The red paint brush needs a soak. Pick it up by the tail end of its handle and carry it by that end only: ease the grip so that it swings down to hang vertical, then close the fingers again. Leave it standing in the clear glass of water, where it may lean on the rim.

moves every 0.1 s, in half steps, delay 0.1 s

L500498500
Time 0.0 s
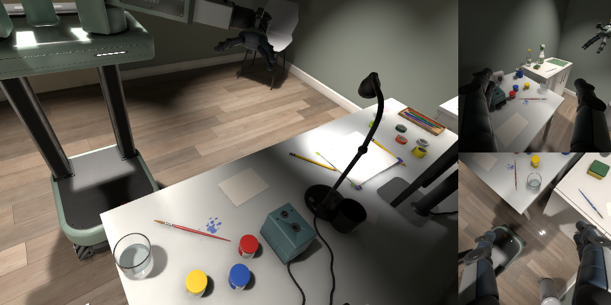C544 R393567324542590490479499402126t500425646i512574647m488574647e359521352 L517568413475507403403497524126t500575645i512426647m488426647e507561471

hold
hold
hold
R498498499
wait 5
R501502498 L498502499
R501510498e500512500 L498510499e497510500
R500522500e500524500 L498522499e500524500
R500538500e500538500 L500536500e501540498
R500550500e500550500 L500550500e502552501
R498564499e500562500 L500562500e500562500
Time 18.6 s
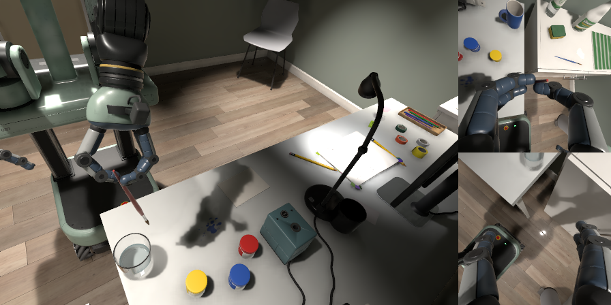C544 R393617324542590490479499402126t500425646i512574647m488574647e359571352 L464583310499582442419466453002t500506629i512493632m488481640e455543365

L480546490
L478568483493506502500
L475584473508502493500
L472590465518500486500
L467590458525498481500
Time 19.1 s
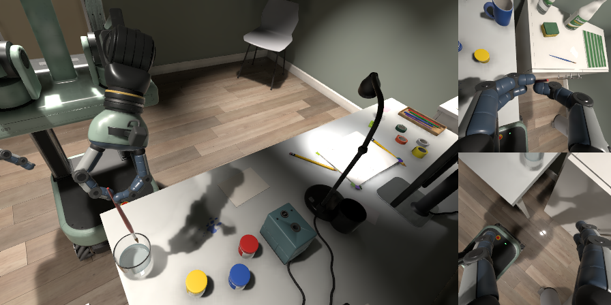C544 R393617324542590490479499402126t500425646i512574647m488574647e359571352 L460593307494578438418460459002t500506629i512493632m488481640e455554367

L463588456529496477500
L462584455530496475500
L459578455529496472500
L462568458527496473500
L466556463524496476500
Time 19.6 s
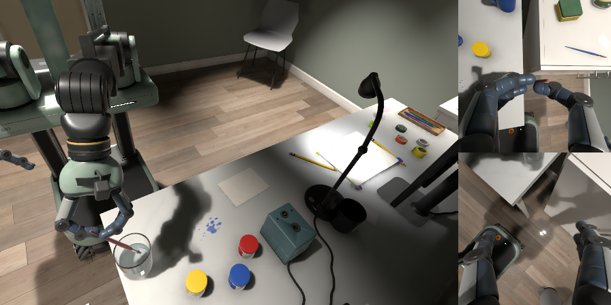C544 R393617324542590490479499402126t500425646i512574647m488574647e359571352 L454610298507588453415481451002t500506629i512493632m488481640e443563352

L471542469520496478500
L474532475515496481500
L479522481511498486500
L486516486509498489500
hold
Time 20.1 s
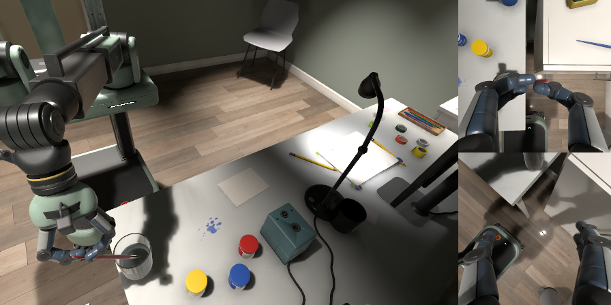C544 R393617324542590490479499402126t500425646i512574647m488574647e359571352 L449618293520591464414498448002t500506629i512493632m488481640e432568340

hold
hold
hold
Li500502499m500501500
Lt500499500i500501500
Lt500501500i500499500m500499500
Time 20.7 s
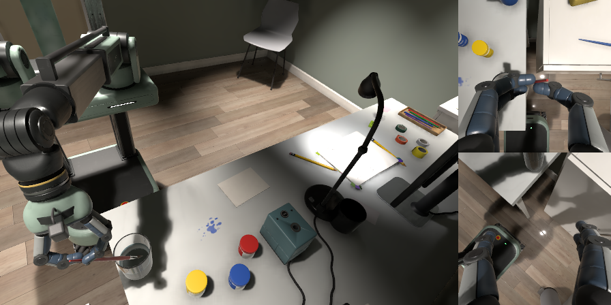C544 R393617324542590490479499402126t500425646i512574647m488574647e359571352 L448619292522591466415501448002t500506629i512493632m488481640e430569337

Lt500504500i500497500m500496500
Lt500506500i500495500m500493499
Lt500517501i500484498m500489494
Lt500524503i500481501m500485496
Lt500524510i500473512m500482506
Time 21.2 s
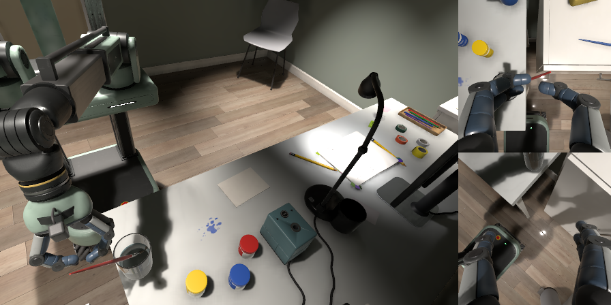C544 R393617324542590490479499402126t500425646i512574647m488574647e359571352 L448619292522591466415501448022t500518630i512483631m488474637e430569337

Lt500520513m500488508
hold
Li500493504m500497503
Li500496502m500498502
Li500498501
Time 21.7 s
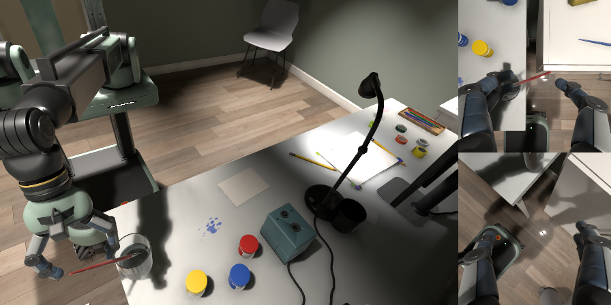C544 R393617324542590490479499402126t500425646i512574647m488574647e359571352 L448619292522591466415501448068t500543644i512458645m488457644e430569337

Lt500501499
Lt500501500
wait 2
L500498500
L498496499
L497490498
L494482495
L491468493
L486450492
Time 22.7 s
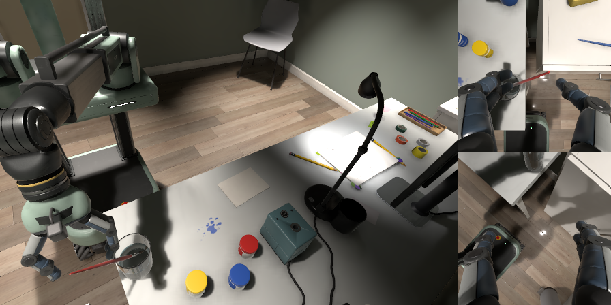C544 R393617324542590490479499402126t500425646i512574647m488574647e359571352 L448618292522591466415501448070t500544644i512457645m488457645e430568337

L481422511
L479400540
L483398580
L489412608
L496438612
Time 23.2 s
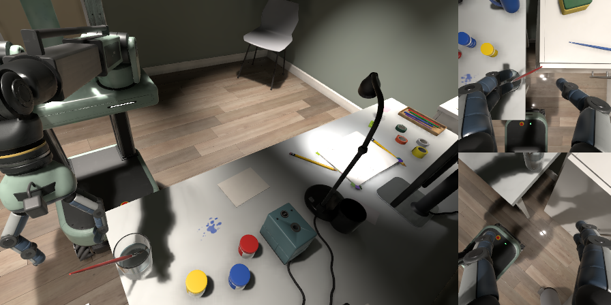C544 R393617324542590490479499402126t500425646i512574647m488574647e359571352 L445604296522591466415501448070t500544644i512457645m488457645e427556340

L500460597
L502478565
hold
L502494514
hold
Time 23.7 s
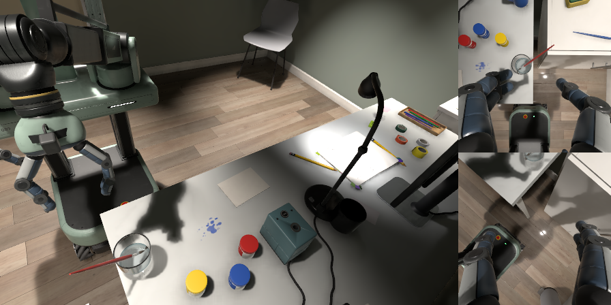C544 R393617324542590490479499402126t500425646i512574647m488574647e359571352 L444596312522591465415501448070t500544644i512457645m488457645e426550356

hold
hold
hold
hold
hold
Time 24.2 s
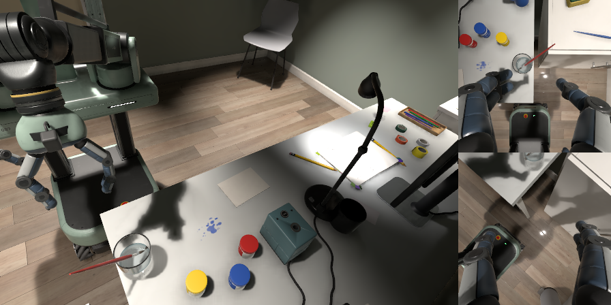C544 R393617324542590490479499402126t500425646i512574647m488574647e359571352 L444596313522591466415501448070t500544644i512457645m488457645e426550356

hold
hold
hold
hold
hold
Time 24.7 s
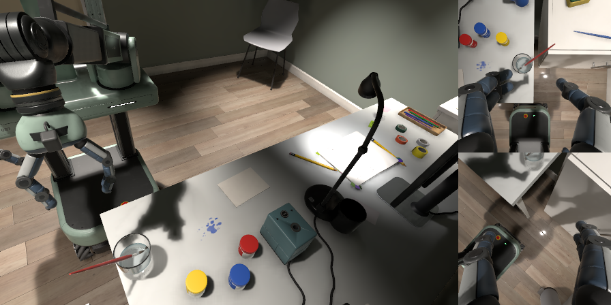C544 R393617324542590490479499402126t500425646i512574647m488574647e359571352 L444596313522591466415501448070t500544644i512457645m488457645e426550356

done
